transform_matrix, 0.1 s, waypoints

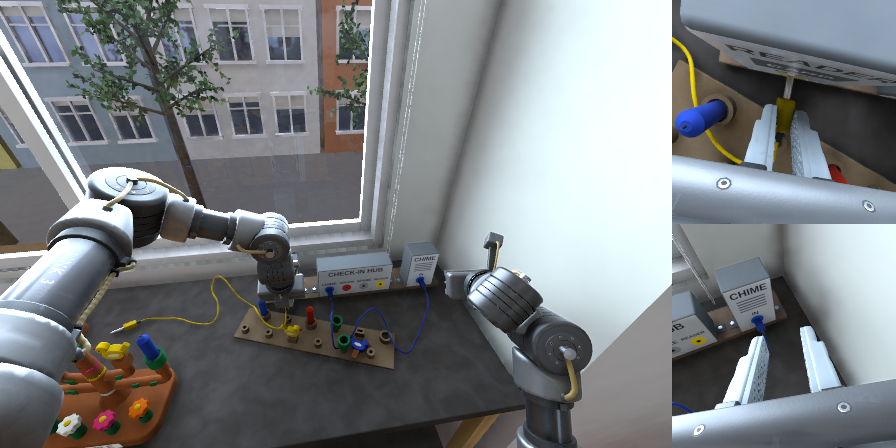R 624 -155 221, 82 1 -57, 11 -98 15, 30. L 584 272 54, 29 11 -95, 35 -94 0, 15. Base. Camera 136 21 659, 80 19 -57, 24 -97 0
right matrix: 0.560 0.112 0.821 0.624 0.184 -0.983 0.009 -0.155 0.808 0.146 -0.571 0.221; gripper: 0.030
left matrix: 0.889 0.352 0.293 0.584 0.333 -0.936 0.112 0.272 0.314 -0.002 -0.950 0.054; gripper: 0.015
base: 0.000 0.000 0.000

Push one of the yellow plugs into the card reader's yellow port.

right matrix: 0.560 0.112 0.821 0.625 0.184 -0.983 0.009 -0.155 0.808 0.146 -0.571 0.220
left matrix: 0.888 0.354 0.294 0.601 0.336 -0.935 0.110 0.278 0.314 0.001 -0.949 0.053; gripper: 0.000
